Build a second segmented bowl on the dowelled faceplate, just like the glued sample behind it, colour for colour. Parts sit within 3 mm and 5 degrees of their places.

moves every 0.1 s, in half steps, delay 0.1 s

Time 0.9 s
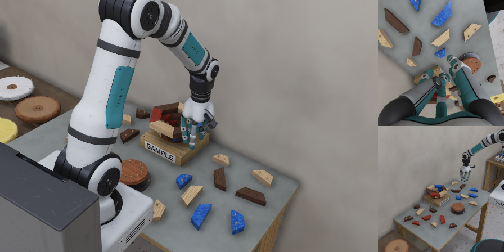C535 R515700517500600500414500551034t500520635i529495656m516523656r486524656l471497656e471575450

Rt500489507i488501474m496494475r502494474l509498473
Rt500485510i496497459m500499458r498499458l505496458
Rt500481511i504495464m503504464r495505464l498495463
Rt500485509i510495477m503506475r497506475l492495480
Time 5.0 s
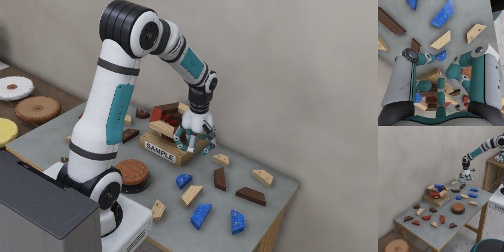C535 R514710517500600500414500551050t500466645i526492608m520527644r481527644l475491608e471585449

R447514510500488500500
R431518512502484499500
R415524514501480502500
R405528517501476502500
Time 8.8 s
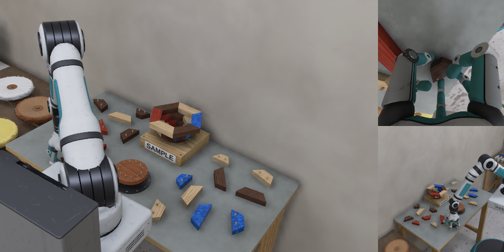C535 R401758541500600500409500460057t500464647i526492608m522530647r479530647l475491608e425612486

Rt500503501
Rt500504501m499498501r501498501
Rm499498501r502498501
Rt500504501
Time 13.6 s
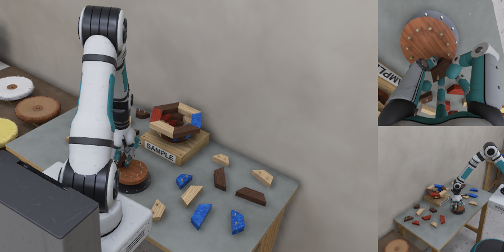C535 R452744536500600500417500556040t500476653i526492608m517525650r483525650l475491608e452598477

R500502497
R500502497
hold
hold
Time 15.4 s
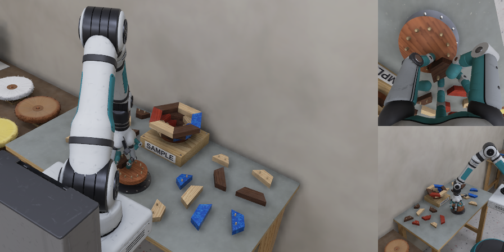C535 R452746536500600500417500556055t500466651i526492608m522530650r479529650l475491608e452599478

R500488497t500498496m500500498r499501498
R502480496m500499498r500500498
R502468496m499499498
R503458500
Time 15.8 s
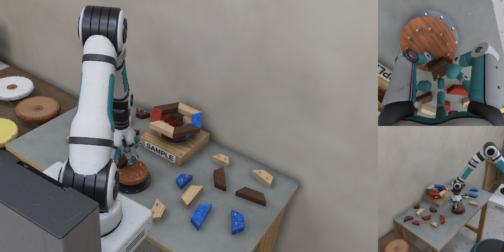C535 R452744536500600500417500556058t500463647i526492608m522530648r478530647l475491608e452597477

R513456507500502500500
R525460513500506500500
R532470516500508500500
R532478516500506500500
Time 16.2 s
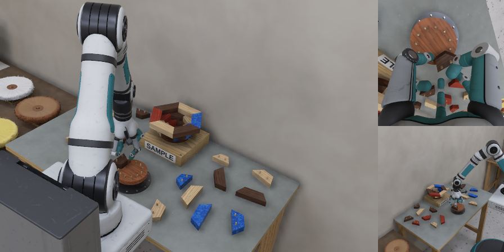C535 R454735537500600500418500557057t500463647i526492608m521529646r478530647l475491608e453594472

R520486510
hold
hold
hold
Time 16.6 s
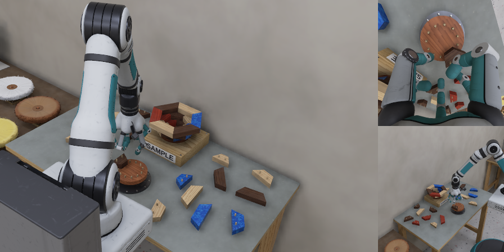C535 R459732540500600500420500560057t500463647i526492608m521529646r478530647l475491608e455594472

B500503500
B501510500
B502521500
B503532500
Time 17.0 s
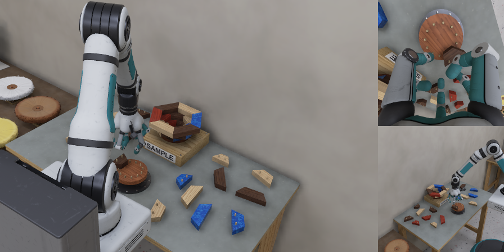C535 R457732541500600500420500560057t500463647i526492608m521529646r478530647l475491608e453594473

B503542500
B504550500
B504557500
B505561500
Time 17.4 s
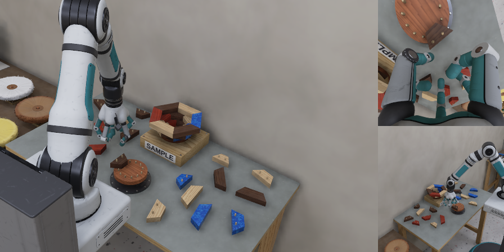C535 R441732552500600500420500560057t500463647i526492608m521529646r478530647l475491608e440594482

B505563500
B505562500
B504560500
B504555500
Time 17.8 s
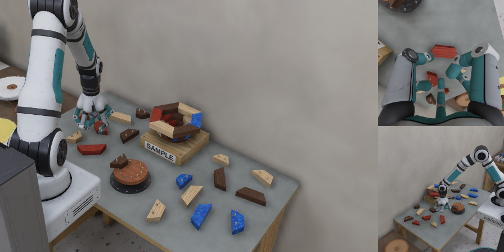C535 R419733568500600500420500560057t500463647i526492608m521529646r478530647l475491608e418594498

B504549500
B503541500
R503498498 B502531500
B501520500
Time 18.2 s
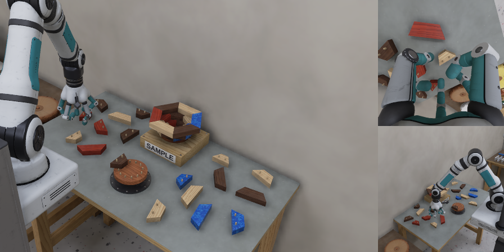C535 R403733579500600500420500560057t500463647i526492608m521529646r478530647l475491608e401594510

B501509500
hold
hold
hold
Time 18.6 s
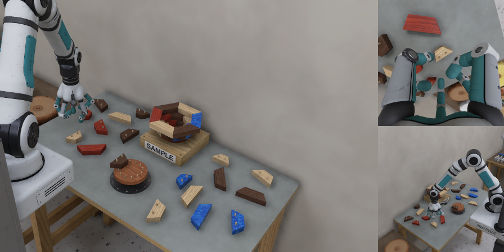C535 R401732581500600500420500560057t500463647i526492608m521529646r478530647l475491608e397594513

hold
hold
hold
hold
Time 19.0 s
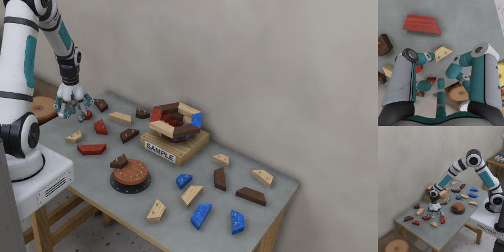C535 R400732581500600500420500560057t500463647i526492608m521529646r478530647l475491608e396594513

R500514497
R499530498
R497544500
R498552501
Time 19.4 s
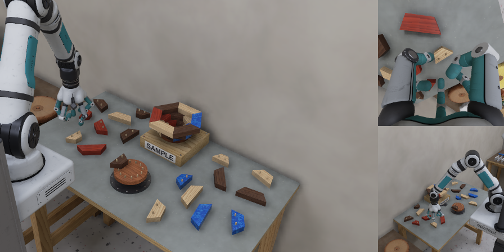C535 R400736581500600500420500560057t500463647i526492608m521529646r478530647l475491608e396595515

R499558498
R499558498
R500554497
R500548497
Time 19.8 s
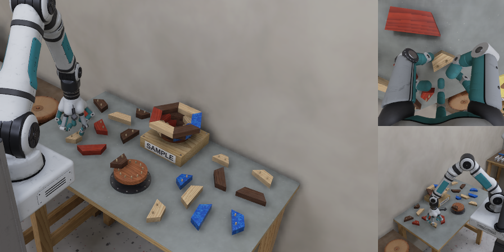C535 R400749582500600500420500560057t500463647i526492608m521529646r478530647l475491608e397602523

R500538497
R500526497
R500514497
hold
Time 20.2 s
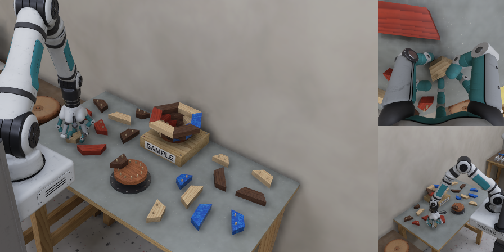C535 R400757582500600500420500560057t500463647i526492608m521529646r478530647l475491608e397607528

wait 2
Rt500503501m499498501r501498501
hold
Rt500503501
Rt500503501m499498501r501498501
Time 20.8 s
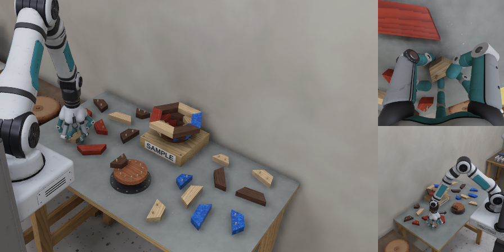C535 R399757582500600500420500560054t500465647i526492608m521528647r479529648l475491608e397608528

Rt500504501m499498501r501498501
Rm499498501r502498501
Rt500504501m498498500
Rt500504501m498498500r502498500
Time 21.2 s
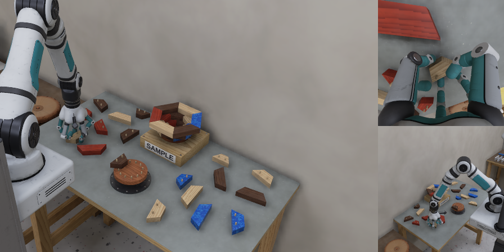C535 R399757582500600500420500560049t500469649i526492608m520527648r480527649l475491608e397608528

Rr501498500
Rt500504500m499498500r501498500
Rt500504500m499498500r501498500
Rt500504500m499498500r502498500
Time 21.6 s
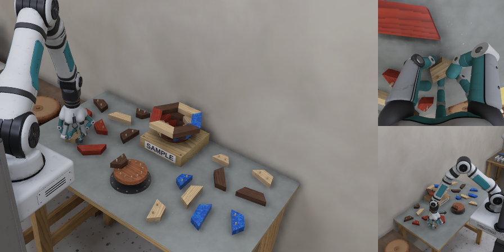C535 R399757582500600500420500560043t500473650i526492608m518525648r482525649l475491608e397608528

R500496497t500504500
R500490497t500504500m499498500
R500482497t500504500r501498500
R500470497t500504500
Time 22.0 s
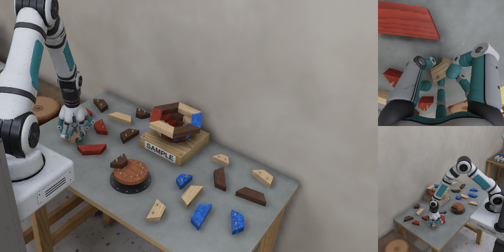C535 R399756582500600500420500560041t500476651i526492608m518525649r483525649l475491608e397607528

R505460496500502500500t500504500r501497500
R519456488500508500500
R537456479500516500500t500505499
R553458467500524500500
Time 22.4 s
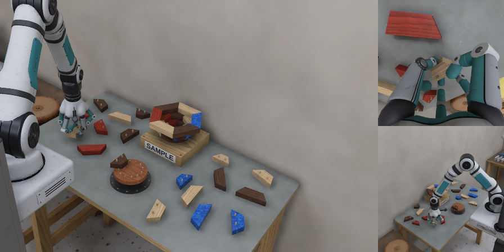C535 R402748580500600500422500563040t500476652i526492608m518525649r483525650l475491608e397602523

R565460460500530500500
R578462453500534500500
R588464448500538500500
R595466443500542500500
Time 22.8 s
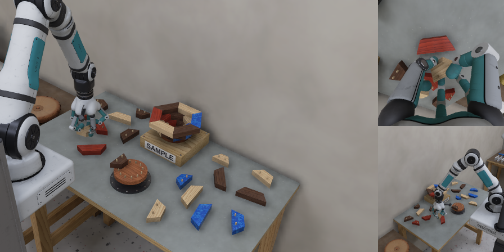C535 R417740572500600500438500579040t500476652i526492608m518525649r482525650l475491608e403596514

R596470442500544500500
R598474440499544498500
R598480440497544500500
R595484443499542498500
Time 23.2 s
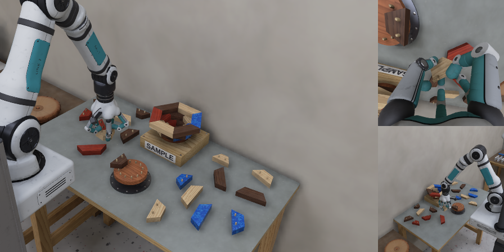C535 R435735561500600501463499593040t500476652i526492608m518525649r482525650l475491608e411591504

R590490444499540498500
R581498448499536498500
R570504454500532500500
R554512462500526500500
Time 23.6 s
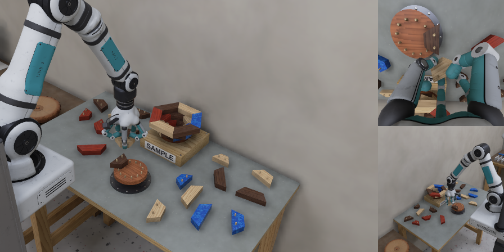C535 R455733549499600500495500600040t500476652i526492608m518525649r482525650l475491608e419590498

R539520468499520498500
R521528479
R507530487
R500526493
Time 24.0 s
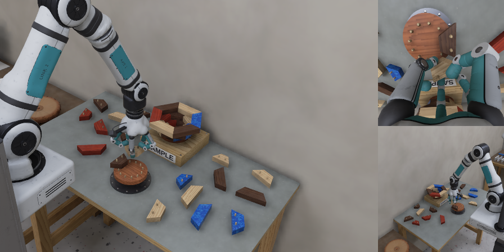C535 R462738543499600500507500600040t500476652i526492608m518525649r482525650l475491608e424592498

R499518496
R499508496
hold
hold
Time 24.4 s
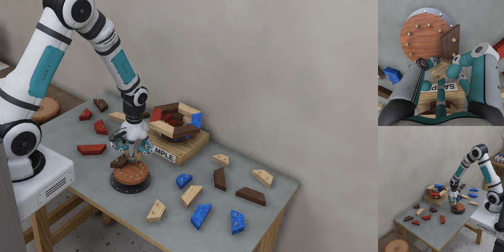C535 R462742542500600500506500600040t500476652i526492608m518525649r482525650l475491608e426594500

R498500491500502500500
R499502486500504500500
R499502488
R498504494
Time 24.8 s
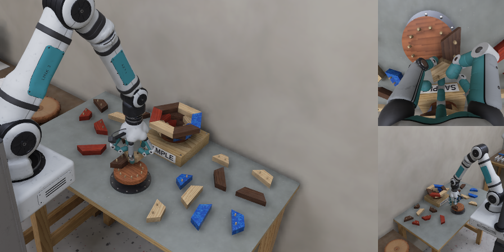C535 R462742541500600500508500600040t500476652i526492608m518525649r482525650l475491608e427593500

R499506498
R500508497
hold
hold
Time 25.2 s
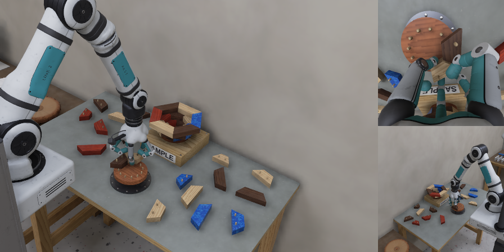C535 R462744540500600500508500600040t500477652i526492608m518525649r483525650l475491608e427594501

hold
R499502498
R499506498
R500508497
R500506497
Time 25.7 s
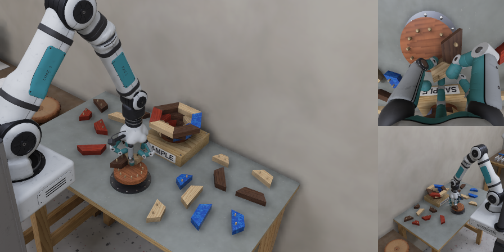C535 R462745541500600500508500600040t500477652i526492608m517525649r483526650l475491608e428595501

hold
hold
Rt500497500m502502500r498502500
Rr498503500
Rt500497500
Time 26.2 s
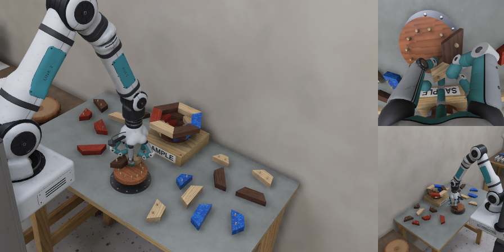C535 R462745541500600500508500600040t500477652i526492608m518525649r483526650l475491608e428595502

Rt500497500m502502500
Rt500497500r500499500
Rt500497499r500500499
Rt500497499m502502499r498502500
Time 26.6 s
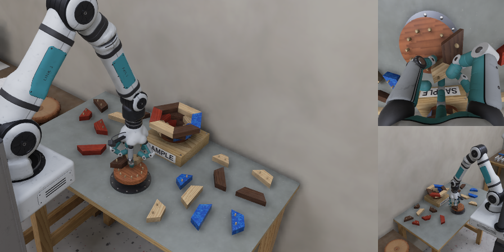C535 R462746540500600500508500600048t500472652i526492608m520528649r481528650l475491608e428595502

Rt500497499r498502500
Rt500497499r498502500
Rt500497499m501502499r498502499
Rt500497499m501501499
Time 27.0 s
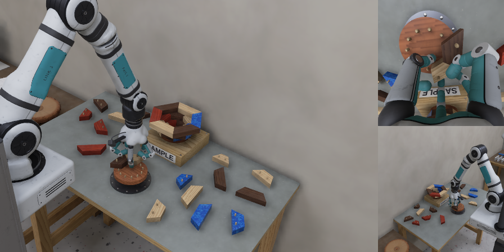C535 R462746540500600500508500600054t500469650i526492608m522530648r479530650l475491608e428595502

Rt500497499r498502499
Rt500496497m500499499r499500498
R500490497r500499498
R500480497
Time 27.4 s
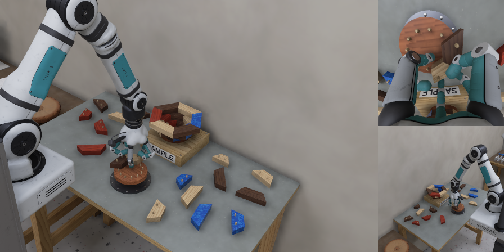C535 R462746540500600500508500600058t500465649i526492608m522530647r478531649l475491608e428595502

R499466498
R498458501r500500499
R489458511500492500500
R478464527500484500500
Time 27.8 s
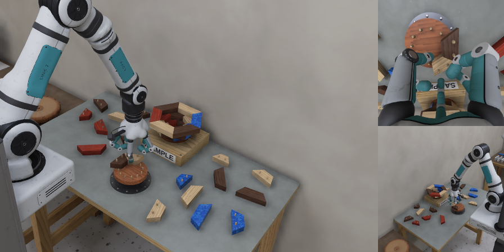C535 R462738541500600500508500600057t500463647i526492608m522530647r478530647l475491608e425592498

R466474544500476500500
R455480557500470500500
R445488570500462500500
R439494579501458502500
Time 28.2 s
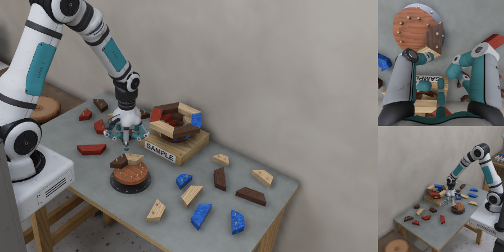C535 R454733551500600500488500599058t500463647i526492608m522530647r478530646l475491608e419590499

R434502585501454502500
R429506592501452502500
R426510597501450502500
R425512600501448502500
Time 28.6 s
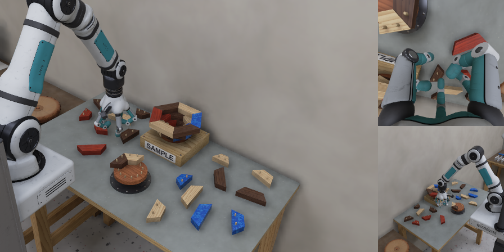C535 R439734571500600499455501589058t500463647i526492608m522530647r478530646l475491608e414594508

R424514601503446500500
R424516601503446500500
R427518599501448502500
R430518596501450502500
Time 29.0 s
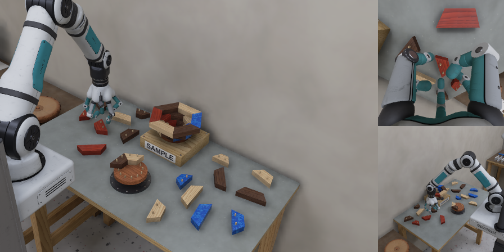C535 R423738593500600500424500565058t500463647i526492608m522530647r478530646l475491608e408602521

R432518589503454500500
R436518584503458500500
R443516574501462502500
R453514564501466502500
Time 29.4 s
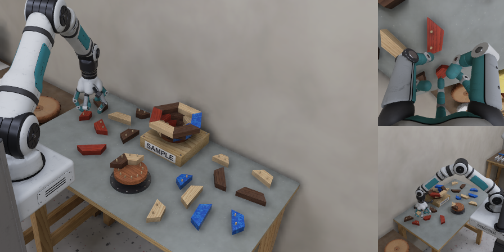C535 R409742613500600499407500537058t500463647i526492608m522530647r478530646l475491608e402613533

R463510551503472500500
R472508536503480500500
R485502519
R496500505500496500500
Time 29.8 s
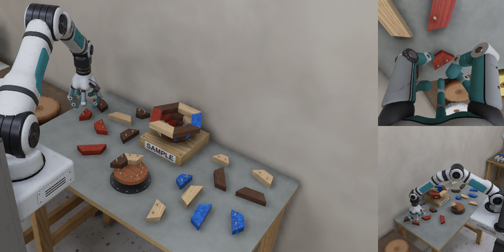C535 R401745623500600500402500519058t500463647i526492608m522530647r478530646l475491608e398622539

hold
hold
R499512496503502500500
R499526496
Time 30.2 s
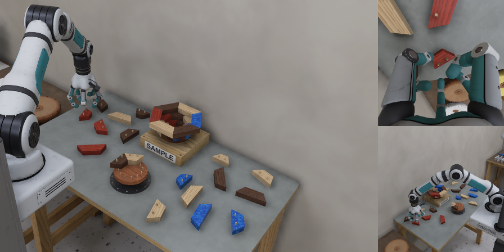C535 R401745623500600500402500518058t500463647i526492608m522530647r478530646l475491608e397624540

R501538494500502500500
R502542496
R500540497
R500532497
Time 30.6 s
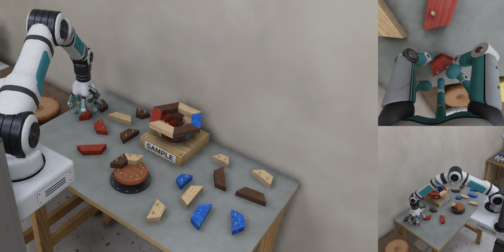C535 R401754623500600500402500519058t500463647i526492608m522530647r478530646l475491608e397628542

R500518497
hold
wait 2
Rt500503501m498498501r501498501
hold
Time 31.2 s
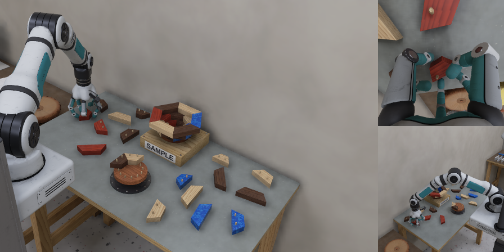C535 R401757623500600500402500519058t500463647i526492608m522530647r478530646l475491608e397631543

Rt500503501
Rt500503501m498498501r502498501
Rt500504501
Rm499498500r502498501
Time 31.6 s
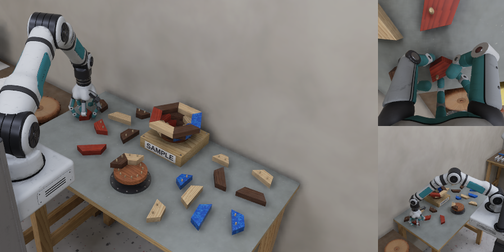C535 R401757623500600500402500519052t500467648i526492608m520528648r479528648l475491608e397631543

Rt500504501m499498500
Rt500504501m499498500r501498500
Rr501498500
Rt500504500m498498500r501498500
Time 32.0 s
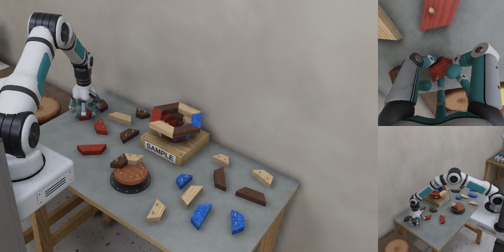C535 R401757623500600500402500519047t500471649i526492608m519526648r481526649l475491608e397631543

Rt500504500r501498500
Rm498498500r502498500
R500496497t500504500
R500490497t500504500m499498500
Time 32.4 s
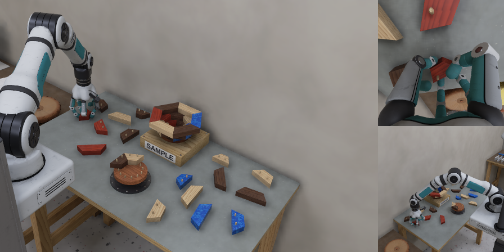C535 R401757623500600500402500519041t500475650i526492608m517525649r482525649l475491608e397631543

R500482497t500504500m500497500r501498500
R500468497t500504500
R504458495500502500500t500504500
R515456481500514500500m499497500
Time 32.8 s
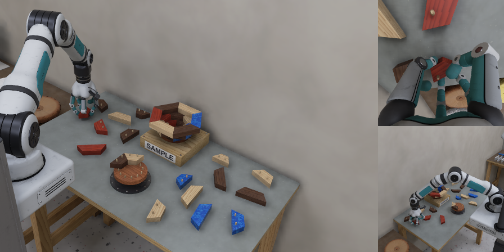C535 R401753623500600500402500519040t500475652i526492608m518524649r483525649l475491608e397628542

R532456463500526500500t500506499
R547458444500540500500
R558458431500552500500
R569460419500564500500
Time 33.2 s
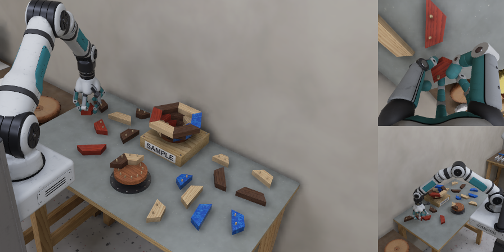C535 R409744614500600500409500541040t500476653i526492608m518525650r483525649l475491608e400618536

R576464409498570501500
R582466402498576501500
R585468400500582500500
R587472396500588500500
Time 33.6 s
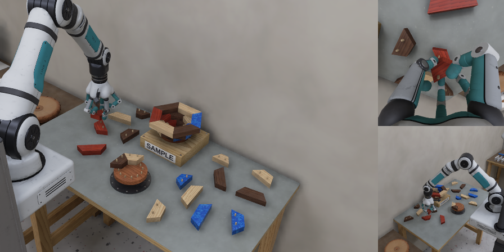C535 R423738598500600501436499577040t500476653i526492608m518525650r483525649l475491608e407605524

R588476395497590500500
R588480395497590500500
R588482395497590500500
R587486396500588500500
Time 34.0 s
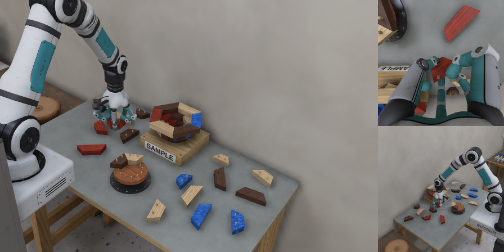C535 R443732573500600500505500600040t500476653i526492608m518525650r483525649l475491608e414596511

R585490397500584500500
R582496400497580500500
R578500405497574500500
R568506415499566498500
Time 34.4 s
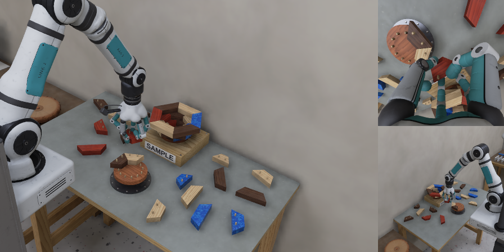C535 R461731552499600500562500578040t500476653i526492608m518525650r483525649l475491608e421591500

R559512425499558498500
R544520439499546498500
R533528455499534498500
R515532473500518500500
